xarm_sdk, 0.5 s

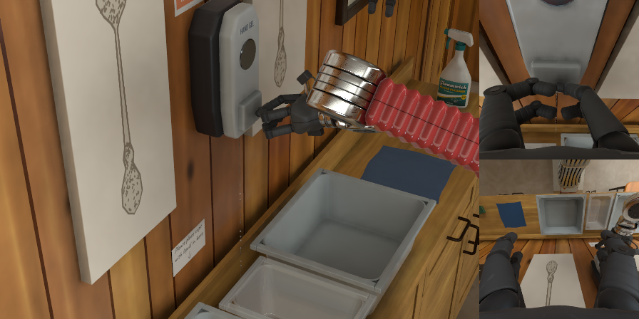R 442 -158 1549, 0 0 -100, 0 100 0, 126, tips 18 -74 147, 18 74 147, -18 74 147, -18 -74 147. L 625 75 1341, 97 -1 -26, -1 -100 0, 0, tips 0 -1 146, 18 -12 108, -18 -11 108, -18 11 108. Camera -64 1363 2141, 42 -73 -53, -87 -49 -1
right.set_servo_cartesian([442.3, -157.9, 1548.7, 180.0, 0.0, -180.0])
right.set_gripper_position(850)
right.move_thumb(18.4, -73.8, 146.7)
right.move_index(18.4, 73.6, 146.7)
right.move_middle(-18.4, 73.6, 146.7)
right.move_ring(-18.4, -73.6, 146.7)
left.set_servo_cartesian([625.5, 74.7, 1341.0, 179.3, -75.0, 0.3])
left.set_gripper_position(0)
left.move_thumb(-0.2, -1.2, 145.7)
left.move_index(18.4, -11.6, 108.1)
left.move_middle(-18.4, -10.9, 108.3)
left.move_ring(-18.4, 11.5, 108.0)

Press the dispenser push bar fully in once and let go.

right.set_servo_cartesian([443.8, -157.4, 1548.3, 180.0, -0.1, -180.0])
left.set_servo_cartesian([637.3, 76.6, 1341.7, 179.1, -75.1, 0.6])
left.move_thumb(1.0, 1.2, 148.0)
left.move_index(18.4, -12.0, 108.6)
left.move_middle(-18.4, -11.0, 108.6)
left.move_ring(-18.4, 11.6, 107.9)
